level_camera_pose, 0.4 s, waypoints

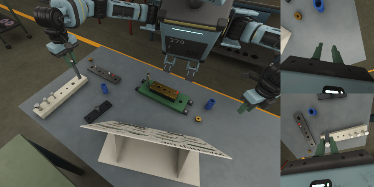R -330 436 522, -1 100 0, -57 0 -82, 17. L 432 518 308, -1 100 0, 97 1 26, 31. Base. Camera 650, -1 79 61, 100 2 0
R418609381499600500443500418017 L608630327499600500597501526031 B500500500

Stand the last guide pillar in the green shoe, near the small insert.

R452610366499600500444500417000
